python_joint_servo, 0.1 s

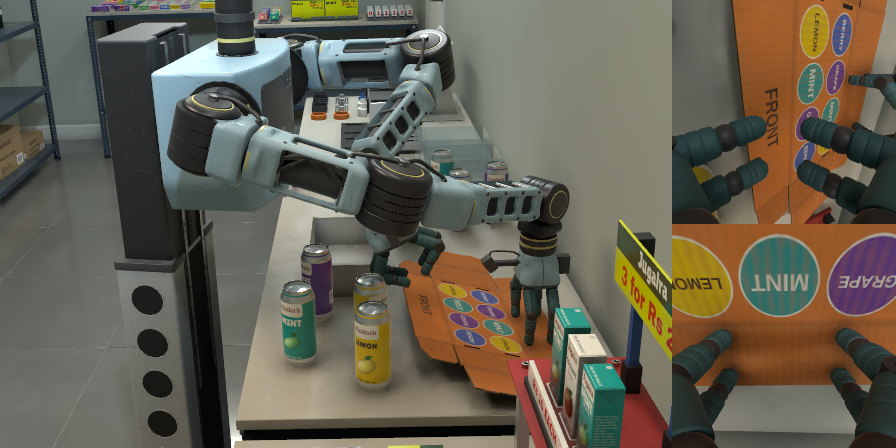R joints 73 6 -92 55 -102 78 128, 542 -27 16, 0 0 -100, -22 98 0, 80, tips 19 -48 131, 19 48 131, -19 48 131, -19 -48 131. L joints 97 -1 -113 115 -115 84 133, 350 -36 91, 44 10 -89, 87 19 46, 21, tips 19 18 109, 19 -19 111, -19 -20 111, -19 18 109. Torso joints 682. Base. Camera 468 -1330 699, -18 91 -36, 98 18 -3
right.servo_j([1.273, 0.102, -1.602, 0.953, -1.779, 1.355, 2.232])
right.gripper.move(0.080)
right.move_thumb(0.019, -0.048, 0.131)
right.move_index(0.019, 0.048, 0.131)
right.move_middle(-0.019, 0.048, 0.131)
right.move_ring(-0.019, -0.048, 0.131)
left.servo_j([1.685, -0.011, -1.970, 2.003, -2.006, 1.471, 2.321])
left.gripper.move(0.021)
left.move_thumb(0.019, 0.018, 0.109)
left.move_index(0.019, -0.019, 0.111)
left.move_middle(-0.019, -0.020, 0.111)
left.move_ring(-0.019, 0.018, 0.109)
torso.move(0.682)
base.move(0.000, 0.000, 0.000)

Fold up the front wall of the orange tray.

right.servo_j([1.256, 0.092, -1.610, 0.929, -1.788, 1.333, 2.222])
right.gripper.move(0.083)
right.move_thumb(0.018, -0.048, 0.131)
right.move_index(0.019, 0.051, 0.131)
right.move_ring(-0.019, -0.048, 0.132)
left.servo_j([1.676, -0.022, -1.974, 2.003, -2.008, 1.472, 2.334])
left.gripper.move(0.020)
left.move_index(0.019, -0.018, 0.110)
left.move_middle(-0.019, -0.018, 0.110)
